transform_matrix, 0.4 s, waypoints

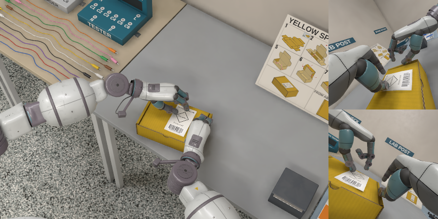R 842 -114 104, 68 3 -73, 73 2 68, 9, tips 22 39 151, 23 84 154, 8 54 92. L 878 -14 113, 26 -51 -82, -37 73 -57, 16, tips 19 -29 154, 24 -75 155, 9 -55 93. Base. Camera 58 -357 1483, 48 24 -84, 45 -90 0
right matrix: -0.031 0.731 0.681 0.842 0.999 0.019 0.026 -0.114 0.006 0.682 -0.732 0.104; gripper: 0.009; thumb: 0.022 0.039 0.151; index: 0.023 0.084 0.154; middle: 0.008 0.054 0.092
left matrix: -0.893 -0.369 0.259 0.878 -0.451 0.731 -0.512 -0.014 0.000 -0.574 -0.819 0.113; gripper: 0.016; thumb: 0.019 -0.029 0.154; index: 0.024 -0.075 0.155; middle: 0.009 -0.055 0.093
base: 0.000 0.000 0.000

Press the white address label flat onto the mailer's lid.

right matrix: -0.029 0.738 0.675 0.845 1.000 0.021 0.020 -0.116 0.001 0.675 -0.738 0.088; gripper: 0.046; thumb: 0.019 0.002 0.154; index: 0.022 0.085 0.155; middle: 0.008 0.055 0.092
left matrix: -0.894 -0.371 0.250 0.819 -0.447 0.734 -0.511 -0.014 0.007 -0.569 -0.822 0.107; gripper: 0.021; thumb: 0.023 -0.024 0.156; middle: 0.008 -0.054 0.093
base: 0.001 0.000 0.000
